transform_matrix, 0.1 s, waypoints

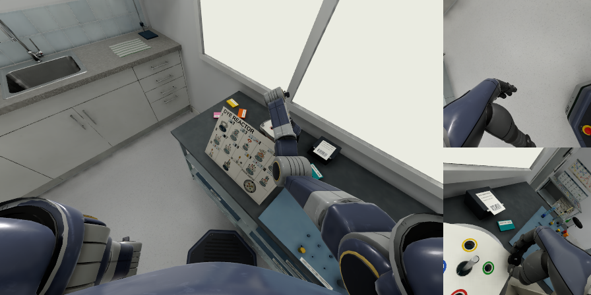R 572 -293 983, 1 0 -100, -49 -87 0, 19, tips 15 30 125, 24 63 126, 6 65 125, -10 43 56, -22 42 51. L 29 468 594, -38 -44 -81, -38 -72 57, 96, tips 15 12 123, 21 -106 124, 4 -106 125, -13 -107 122, -28 -104 102. Base. Camera 106 4 1571, 57 2 -82, 4 -100 0
right matrix: 0.871 -0.492 0.006 0.572 -0.492 -0.871 -0.003 -0.293 0.007 0.000 -1.000 0.983; gripper: 0.019; thumb: 0.015 0.030 0.125; index: 0.024 0.063 0.126; middle: 0.006 0.065 0.125; ring: -0.010 0.043 0.056; little: -0.022 0.042 0.051
left matrix: 0.841 -0.381 -0.384 0.029 -0.529 -0.724 -0.442 0.468 -0.110 0.575 -0.811 0.594; gripper: 0.096; thumb: 0.015 0.012 0.123; index: 0.021 -0.106 0.124; middle: 0.004 -0.106 0.125; ring: -0.013 -0.107 0.122; little: -0.028 -0.104 0.102
base: 0.000 0.000 0.000

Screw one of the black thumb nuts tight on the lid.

right matrix: 0.815 -0.580 -0.005 0.571 -0.580 -0.815 -0.004 -0.294 -0.002 0.006 -1.000 0.983; gripper: 0.003; thumb: 0.016 0.043 0.121; index: 0.023 0.056 0.124; middle: 0.006 0.061 0.124; ring: -0.010 0.043 0.057; little: -0.021 0.041 0.052
left matrix: 0.843 -0.376 -0.384 0.029 -0.526 -0.724 -0.446 0.468 -0.111 0.578 -0.809 0.594
